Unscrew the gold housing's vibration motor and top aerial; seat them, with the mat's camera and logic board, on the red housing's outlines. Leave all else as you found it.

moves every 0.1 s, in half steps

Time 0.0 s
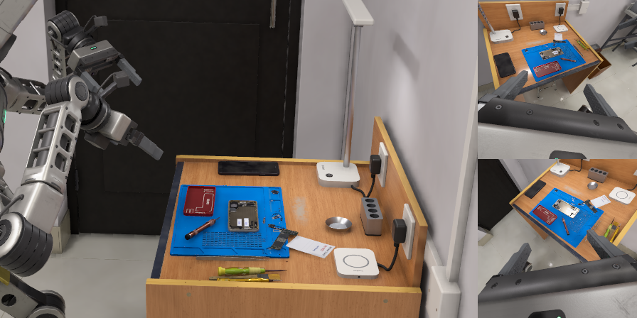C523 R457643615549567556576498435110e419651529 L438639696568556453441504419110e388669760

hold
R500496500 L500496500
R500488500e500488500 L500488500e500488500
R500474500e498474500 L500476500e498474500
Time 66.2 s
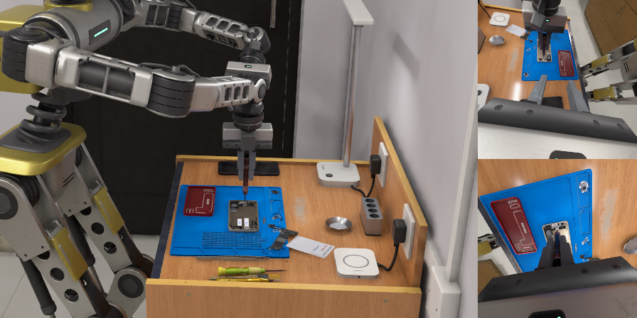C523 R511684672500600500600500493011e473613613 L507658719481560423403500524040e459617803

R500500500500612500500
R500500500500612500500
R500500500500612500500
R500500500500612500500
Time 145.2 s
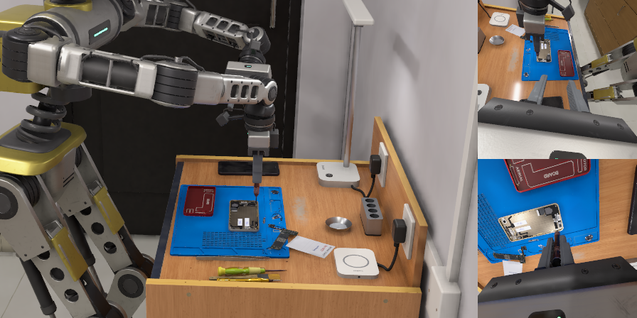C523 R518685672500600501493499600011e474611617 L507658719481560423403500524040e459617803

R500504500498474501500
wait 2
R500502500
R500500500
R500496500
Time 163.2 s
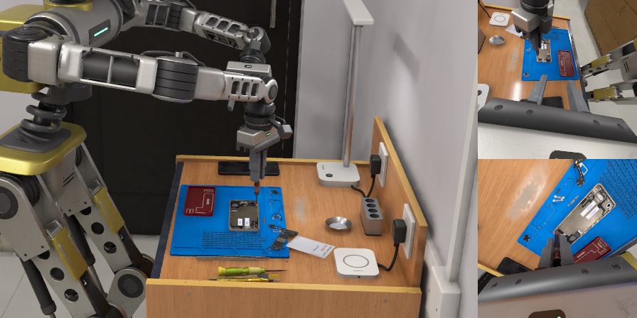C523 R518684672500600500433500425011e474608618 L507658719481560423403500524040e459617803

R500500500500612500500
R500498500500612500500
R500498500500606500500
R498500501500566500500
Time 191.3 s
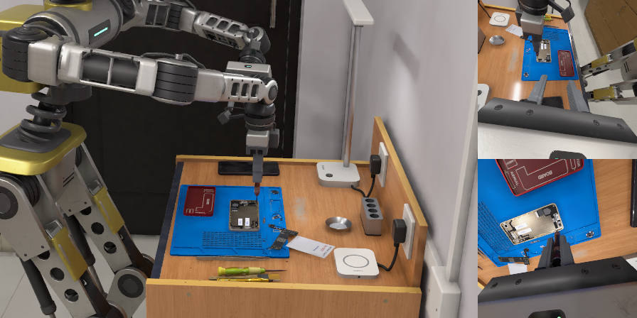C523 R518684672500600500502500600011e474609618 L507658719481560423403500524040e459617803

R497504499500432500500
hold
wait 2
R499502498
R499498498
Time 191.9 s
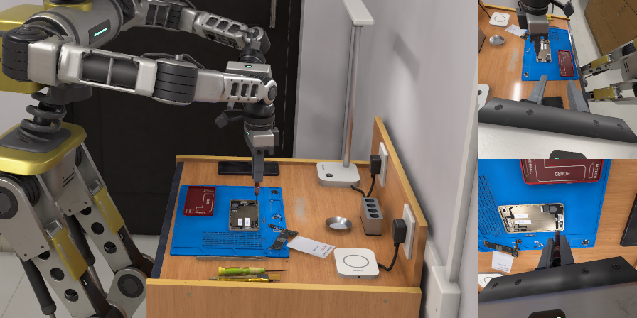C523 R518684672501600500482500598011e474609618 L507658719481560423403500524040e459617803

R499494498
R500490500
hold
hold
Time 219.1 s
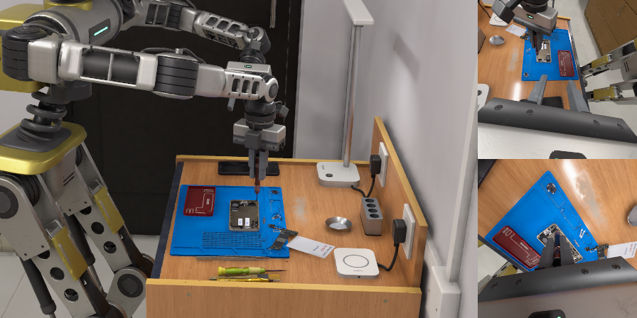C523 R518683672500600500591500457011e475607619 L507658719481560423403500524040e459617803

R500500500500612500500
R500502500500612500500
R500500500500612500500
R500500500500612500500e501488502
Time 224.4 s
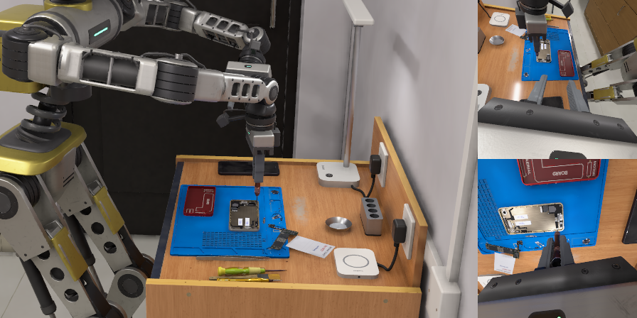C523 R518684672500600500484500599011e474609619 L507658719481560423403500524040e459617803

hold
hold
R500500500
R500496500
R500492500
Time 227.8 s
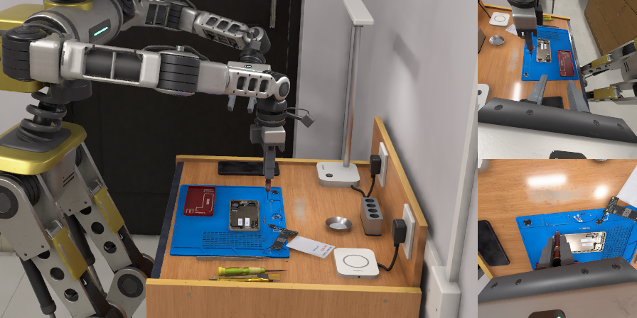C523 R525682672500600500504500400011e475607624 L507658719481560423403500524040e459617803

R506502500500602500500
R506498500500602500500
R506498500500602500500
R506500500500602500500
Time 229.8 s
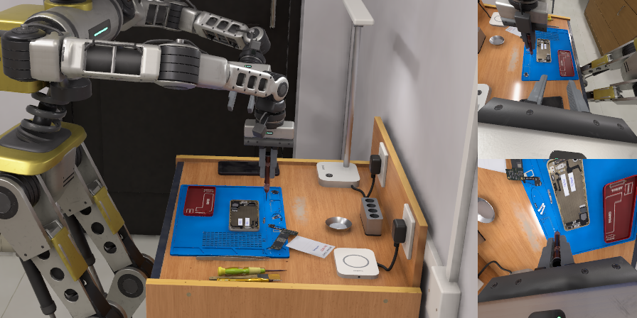C523 R524682672500600500400500508011e475603624 L507658719481560423403500524040e459617803

hold
hold
hold
R494500489500502500500
R488498475
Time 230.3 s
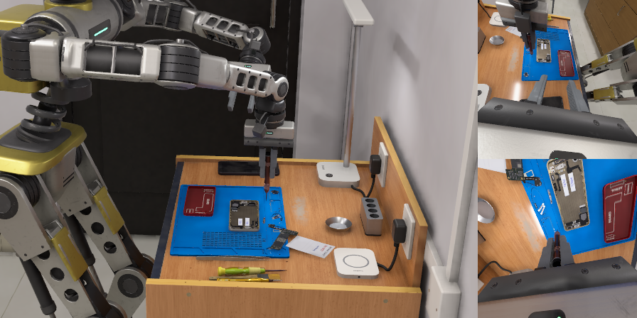C523 R524682672500600500400500508011e475603624 L507658719481560422403500524040e459617803

R480498458500504500500
R472498446500506500500
R465498429501508502500
R459498419501508502500
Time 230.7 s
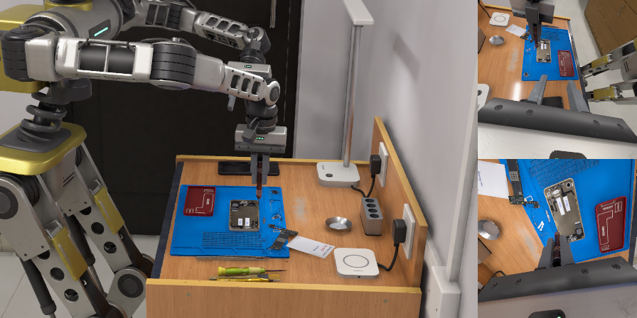C523 R518682660500600500401500513011e473599610 L507658719481560422403500524040e459617803

R457498417500508500500
R462498426498508501500
R470498438499508503500
R476500451
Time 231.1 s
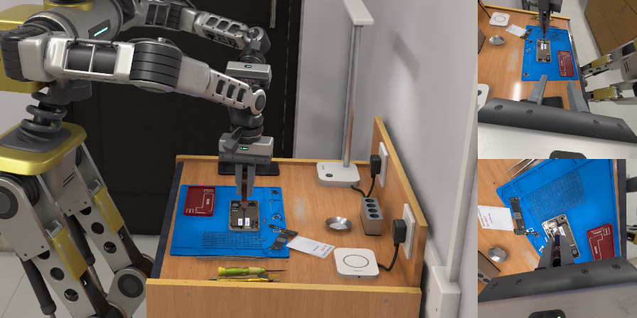C523 R511682646500600500402500518011e467596595 L507658719481560422403500524040e459617803

R484508469500502500500
R493514485500502500500
R499512496
hold
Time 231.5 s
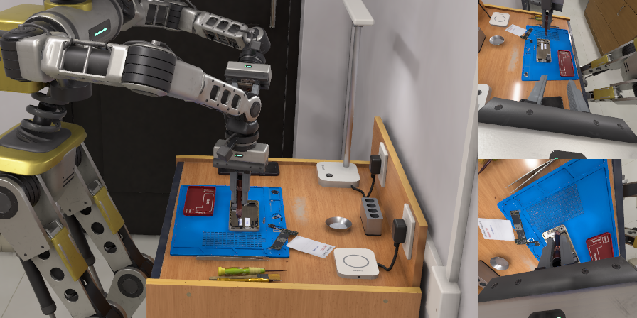C523 R508683640500600500402500520011e465596592 L507658719481560423403500524040e459617803

hold
hold
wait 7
R500504500500492500500
R500506500500484500500
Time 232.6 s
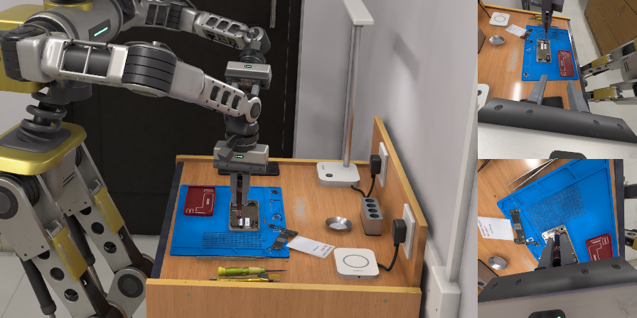C523 R508684640500600500401500516011e465596592 L507658719481560423403500524040e459617803

R500506500500488500500
R501504502
R500504500
R500504500
hold
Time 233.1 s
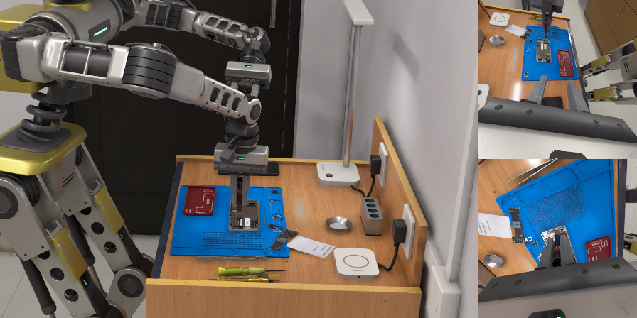C523 R508685640500600500401500513011e466597592 L507658719481560423403500524040e459617803

hold
R500504500500454500500
R498504501499406498500
R500504500500388500500e500502500
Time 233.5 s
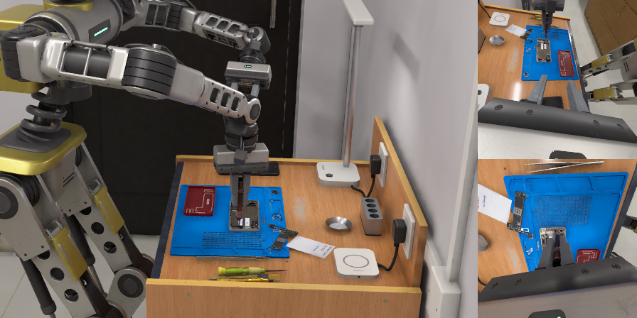C523 R508685640500600500405500470011e465598592 L507658719481560423403500524040e459617803

R500504500500388500500
R500504500500388500500
R499504498502386499500
R499504498502386499500
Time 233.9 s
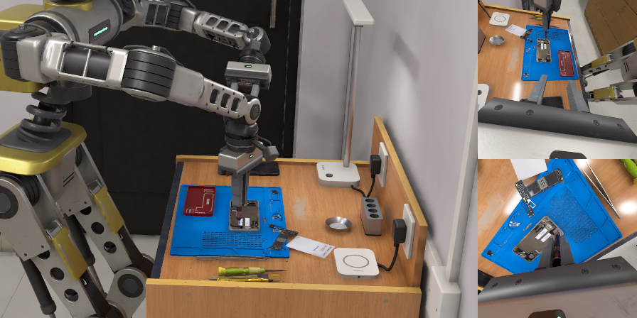C523 R508685640500600500458500409011e465598591 L507658719481560423403500524040e459617803

R500504500500386500500
R500504500500386500500e501498502
R500504500500386500500
R500504500500388500500
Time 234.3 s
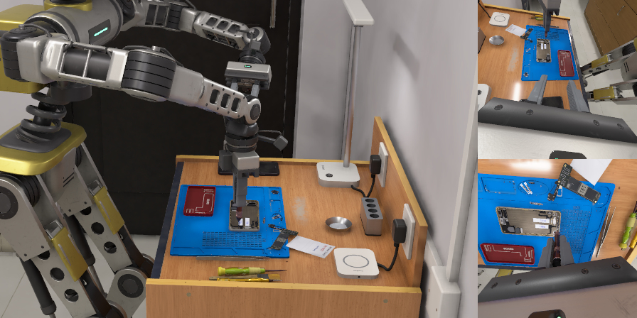C523 R508685640500600500538500408011e465599591 L507658719481560423403500524040e459617803

R500504500500388500500
R499504498502386499500
R500504500502386499500
R500504500500386500500
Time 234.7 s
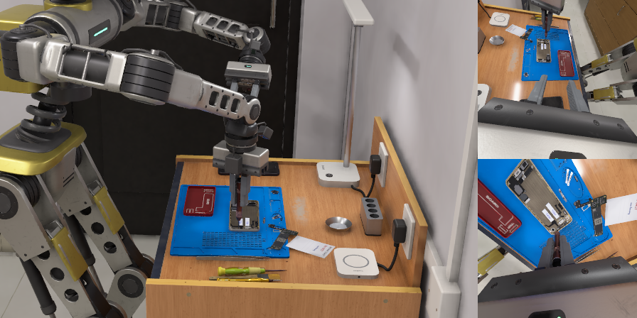C523 R508685640500600500594500466011e465600590 L507658719481560423403500524040e459617803

R500504500500386500500
R500504500500388500500e499502498
R500504500500388500500
R500504500500386500500
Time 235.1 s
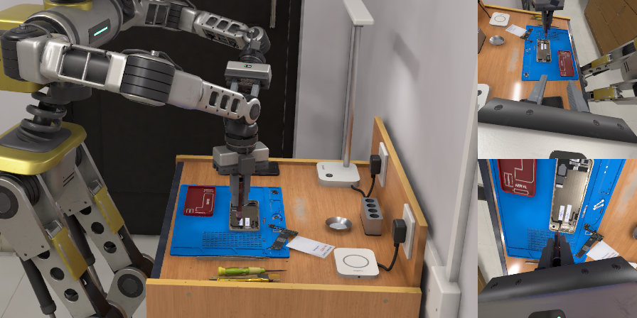C523 R508685640500600500589500546011e465600590 L507658719481560423403500524040e459617803

R498504501500386500500
R498504501500386500500e499502498
R500504500501386502500
R500504500501386502500
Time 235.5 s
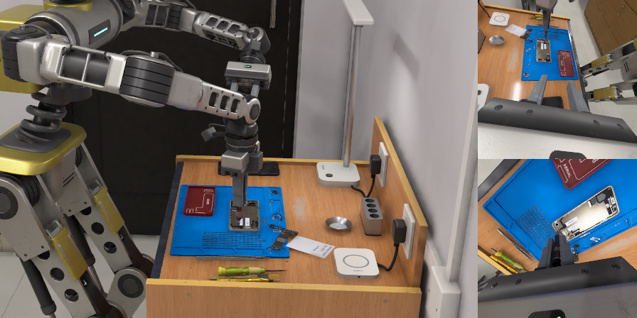C523 R508685640500600500526500597011e465601590 L507658719481560423403500524040e459617803

R498504501500394500500
R498504501500434500500
R498504501500474500500
hold
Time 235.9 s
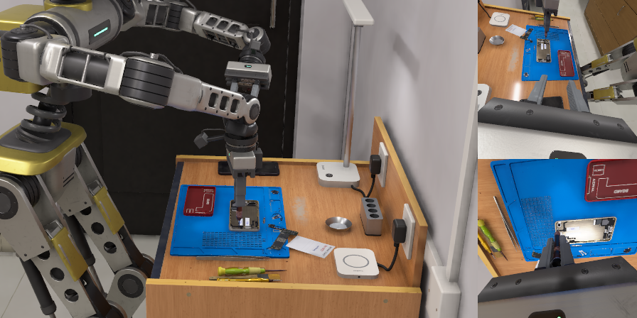C523 R508685640501600500486500599011e464601590 L507658719481560423403500524040e459617803

hold
R498502501
R498500501
R500496500e503494501
R502494499501508502500e500492500
R500496500500546500500e501494502
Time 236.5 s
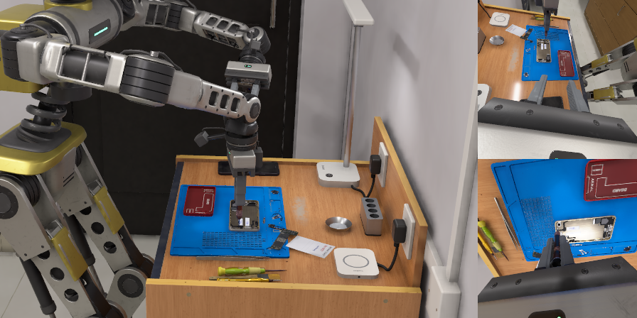C523 R508684640500600500488500599011e464600590 L507658719481560423403500524040e459617803

R498500501500588500500
R500500500500608500500
R501498502500612500500
R501500502500612500500e501492504
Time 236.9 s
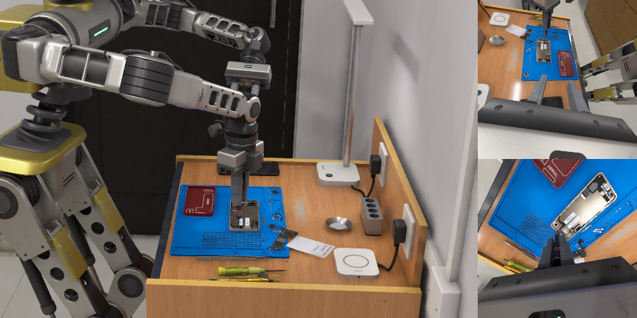C523 R508684640500600500565500576011e465600590 L507658719481560423403500524040e459617803

R500500500502612499500
R501500497502612499500
R500500500500612500500
R500500500500612500500
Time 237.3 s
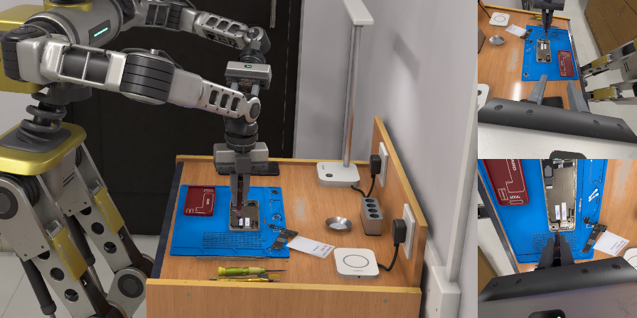C523 R508684640500600500600500504011e465600590 L507658719481560423403500524040e459617803

R500500500500612500500
R500500500500612500500e501492502
R500500500500612500500
R500498500500612500500
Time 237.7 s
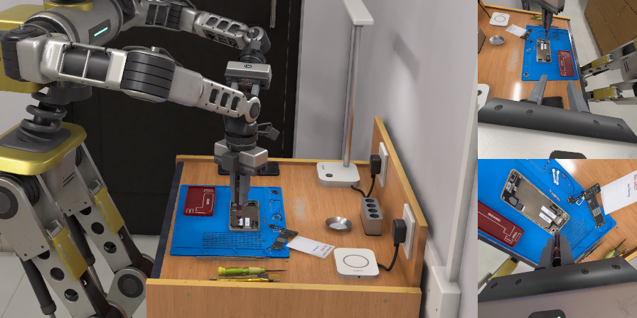C523 R508684640500600500570500429011e465599591 L507658719481560423403500524040e459617803

R500500500500612500500
R500500500500612500500e501494502
R500500500500612500500
R500500500500612500500
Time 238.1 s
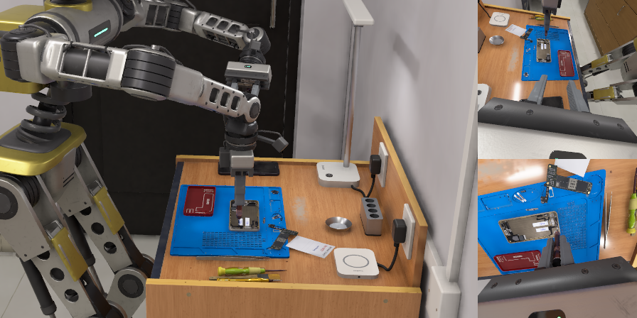C523 R508684640500600500506500400011e465598591 L507658719481560423403500524040e459617803

R500500500500612500500
R500500500500612500500e501492502
R500500500500612500500
R500500500500612500500
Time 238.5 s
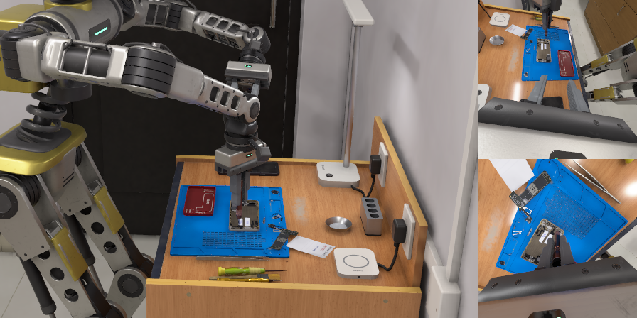C523 R508684640500600500423500436011e465597591 L507658719481560423403500524040e459617803

R500500500500612500500e501490504
R500498500500612500500
R500500500500604500500
R500500500500566500500
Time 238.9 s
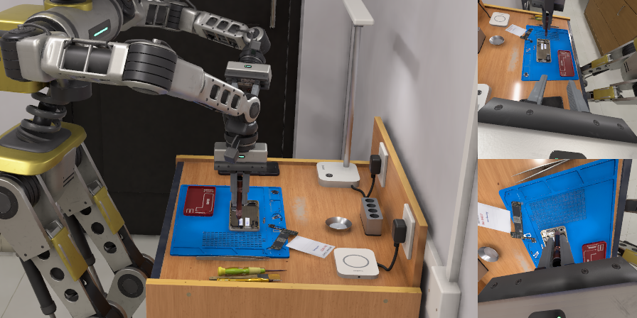C523 R508684640500600500400500507011e466595592 L507658719481560423403500524040e459617803

R500500500500526500500
hold
hold
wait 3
R500502500
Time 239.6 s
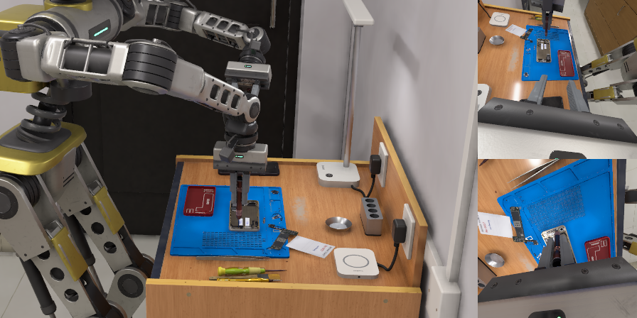C523 R508684640500600500401500512011e466595592 L507658719481560423403500524040e459617803

R501504502
hold
R500502500
R499504498
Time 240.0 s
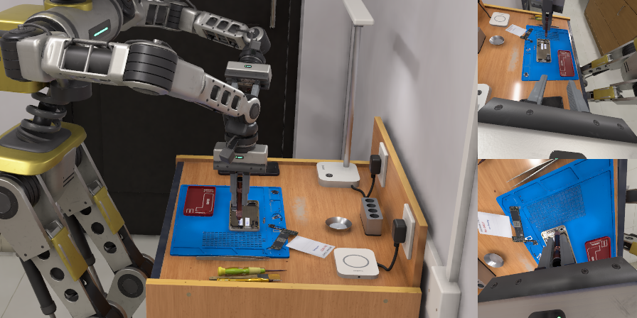C523 R508685641500600500401500512011e466596593 L507658719481560423403500524040e459617803

hold
R500504500
hold
hold
R500500500
R500498500
hold
R500500500
R500502500
R500504500
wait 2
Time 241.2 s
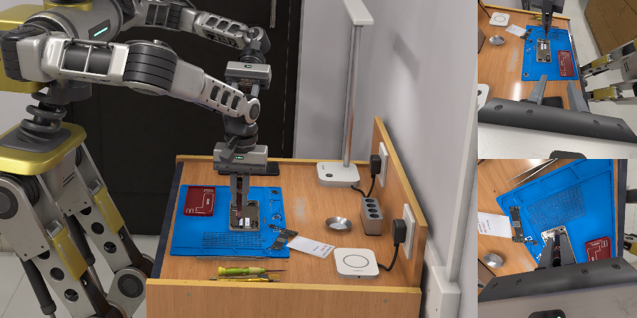C523 R508685641500600500401500512011e466596593 L507658719481560423403500524040e459617803

R500504500500454500500
R500504500500408500500
R499504498500390500500
R499504498500388500500
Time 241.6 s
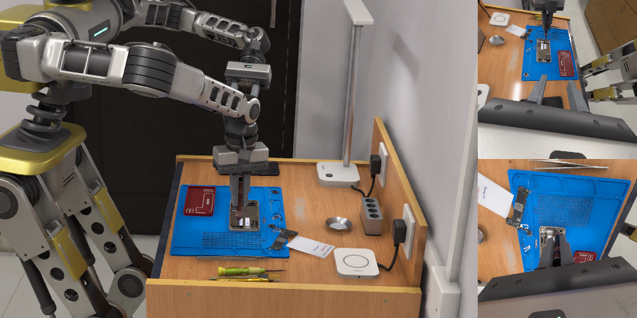C523 R508685641500600500408500461011e465597592 L507658719481560423403500524040e459617803

R499504498500386500500e500500500
R499504498500386500500
R499504498500386500500
R500504500498386501500
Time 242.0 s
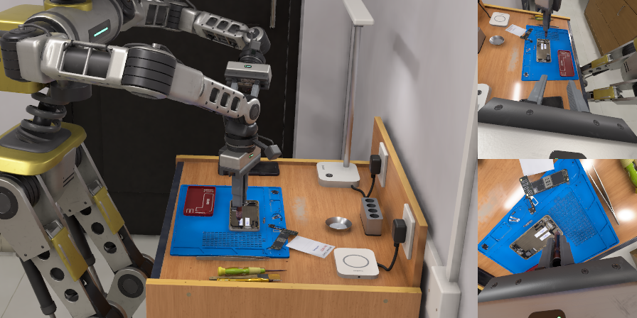C523 R508685640500600501467501406011e465598591 L507658719481560422403500524040e459617803

R500504500498386501500
R500504500500386500500
R500504500500388500500
R499504498500388500500
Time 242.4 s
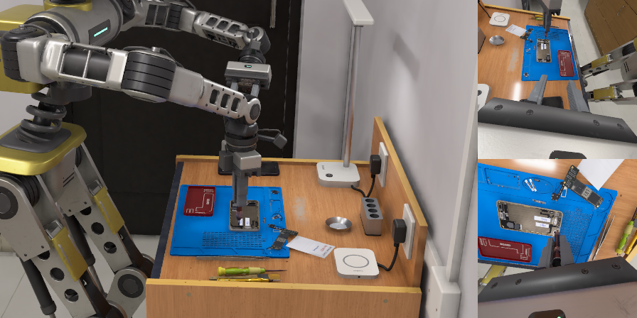C523 R508685641500600500547500412011e465599591 L507658719481560423403500524040e459617803

R499504498500386500500e500500500
R499504498500386500500
R499504498500386500500
R499504498500386500500
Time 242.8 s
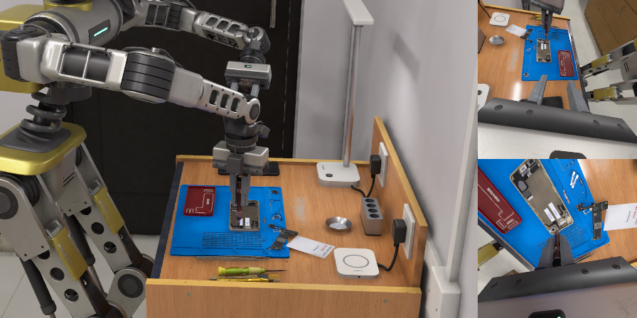C523 R508685640500600500597500475011e465599591 L507658719481560423403500524040e459617803

R499504498500386500500
R500504500498386501500
R500504500498386501500
R499504498500386500500e503502501
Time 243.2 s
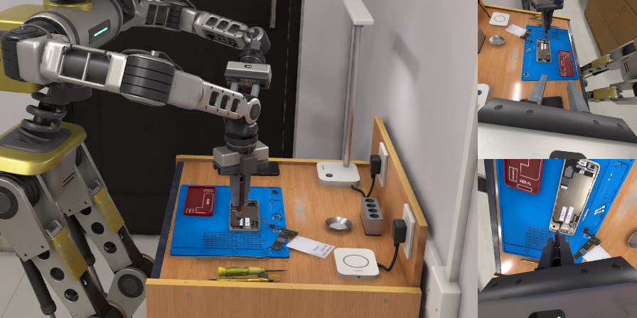C523 R508685641500600500583500555011e465601590 L507658719481560423403500524040e459617803

R500504500500388500500
R500504500500388500500
R499504498500386500500
R499504498500394500500
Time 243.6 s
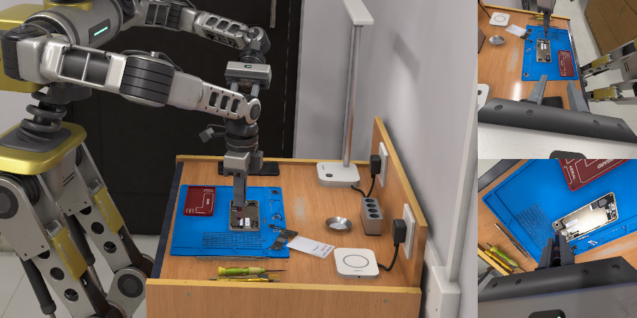C523 R508685640500600501516499599011e465601590 L507658719481560422403500524040e459617803

R499504498500432500500
R500504500498474501500
hold
hold
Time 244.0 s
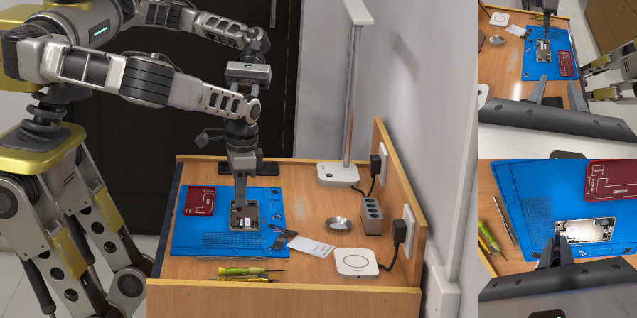C523 R508685640500600500486500599011e465601590 L507658719481560423403500524040e459617803

R500502500
R500500500
R500496500
R500494500500506500500
R500496500500546500500e500490500
R500498500500588500500
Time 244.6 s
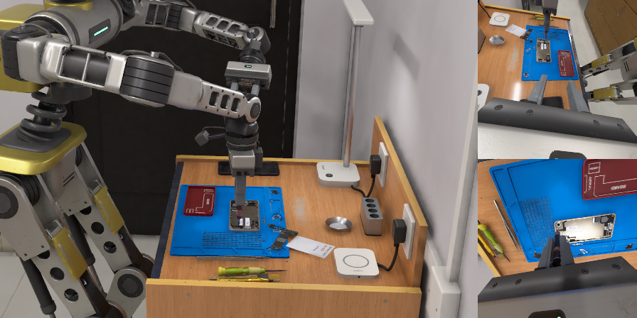C523 R508684640500600500500500600011e465600590 L507658719481560423403500524040e459617803

R500500500500608500500
R500500500500610500500
R500500500500612500500e500494500 Le501500502
R500500500500612500500
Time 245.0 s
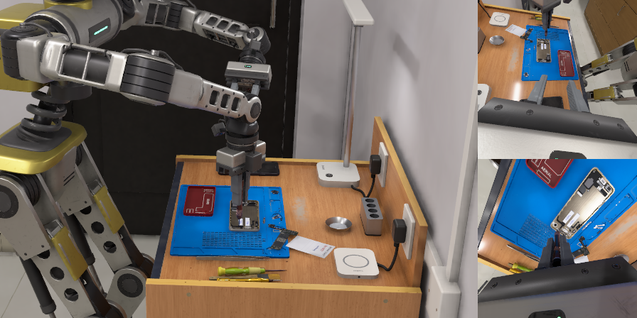C523 R508684640500600500572500569011e465600591 L507658719481560423403500524040e459617803

R500500500500612500500
R500498500500612500500
R500500500500612500500
R500500500500612500500e501492502
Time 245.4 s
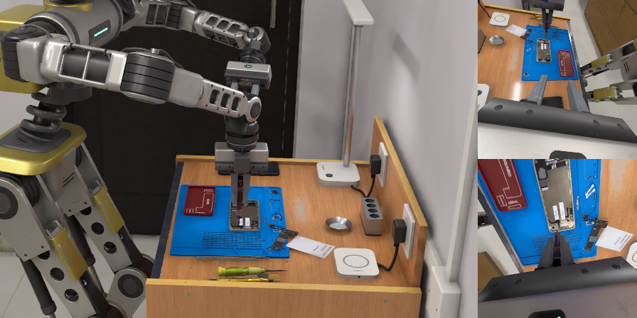C523 R508684640500600500600500494011e465599591 L507658719481560423403500524040e459617803

R500500500500612500500
R498500501499612498500
R499500498500612500500
R499500498500612500500
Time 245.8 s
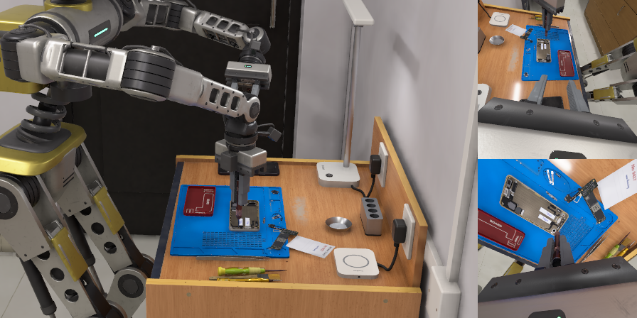C523 R508684640500600500571500429011e465598591 L507658719481560423403500524040e459617803

R500500500500612500500e501492502
R500500500500612500500
R500500500500612500500
R500500500500612500500
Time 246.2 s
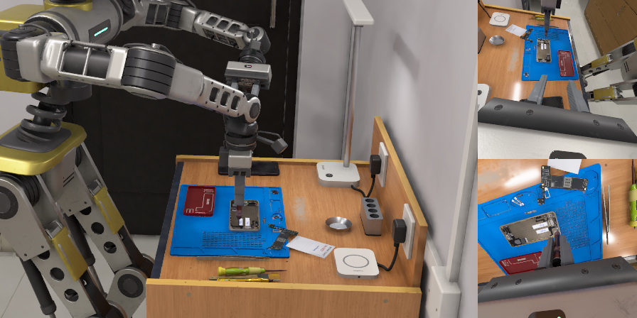C523 R508684640500600500496500400011e465597591 L507658719481560423403500524040e459617803

R501500502500612500500
R501500502500612500500e501490504
R500500500500612500500
R500498500500612500500
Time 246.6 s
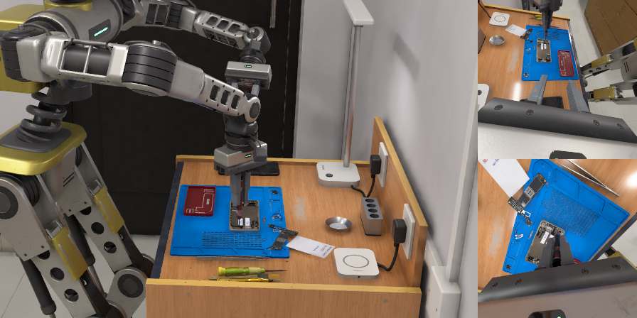C523 R508684640500600500417500444011e465596592 L507658719481560423403500524040e459616803

R498500501500612500500
R500500500500606500500e501492504
R500500500500566500500
R500500500500524500500
